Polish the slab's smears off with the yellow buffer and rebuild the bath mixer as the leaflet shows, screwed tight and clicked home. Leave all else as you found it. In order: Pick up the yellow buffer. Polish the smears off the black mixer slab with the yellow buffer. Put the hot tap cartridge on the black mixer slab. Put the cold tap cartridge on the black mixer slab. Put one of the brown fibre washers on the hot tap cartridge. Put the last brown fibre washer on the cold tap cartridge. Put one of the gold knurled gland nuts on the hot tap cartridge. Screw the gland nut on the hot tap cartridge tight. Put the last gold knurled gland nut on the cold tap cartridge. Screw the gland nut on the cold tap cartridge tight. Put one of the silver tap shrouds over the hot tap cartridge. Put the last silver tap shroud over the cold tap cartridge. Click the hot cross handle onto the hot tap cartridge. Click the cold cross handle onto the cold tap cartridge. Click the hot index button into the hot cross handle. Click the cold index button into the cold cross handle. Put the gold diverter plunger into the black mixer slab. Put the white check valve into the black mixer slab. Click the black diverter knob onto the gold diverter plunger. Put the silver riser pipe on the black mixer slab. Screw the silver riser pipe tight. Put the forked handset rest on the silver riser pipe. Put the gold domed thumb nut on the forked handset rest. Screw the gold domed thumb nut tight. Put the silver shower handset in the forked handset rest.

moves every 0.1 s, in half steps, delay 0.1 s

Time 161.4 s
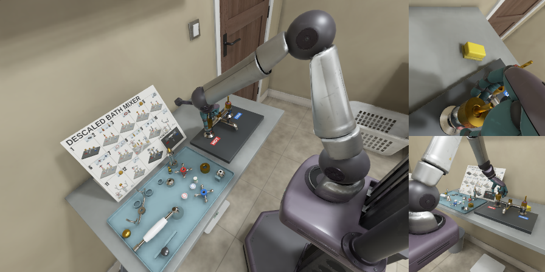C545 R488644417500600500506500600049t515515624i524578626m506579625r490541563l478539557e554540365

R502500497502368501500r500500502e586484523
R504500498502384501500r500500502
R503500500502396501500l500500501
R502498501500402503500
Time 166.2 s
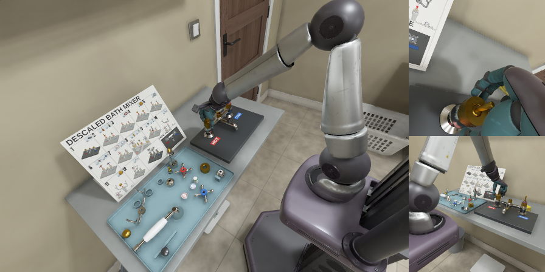C545 R489645416501600500442501581048t515515624i523579625m506578625r490540565l479539560e566536366

R503498502499406502500
R502494504500406503500
R502492504500404503500e637644662
R502490504499396504500e621680657
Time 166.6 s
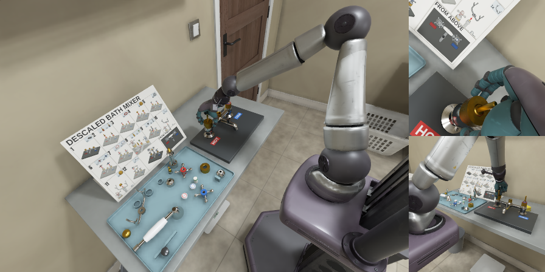C545 R489646416502600500408502538048t515515624i523579625m506578625r490540565l479539560e584544384

R502490504498390503500e585698639
R502492504498378503500t500505500i500495500m500495500
R502496501499366502500
R501500498499380502500i500495500m500495500
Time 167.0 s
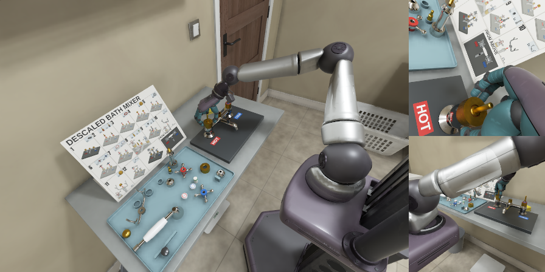C545 R489644417501600501403501474043t515518624i523576625m506576625r490540565l479539560e600574408

R501500498499422502500t500504500i500495500m500495500
R502500497i501500500m500495500
Rt500499500i500499500m500499500
Rt500509498i499494498m500495498r500500499l500500499
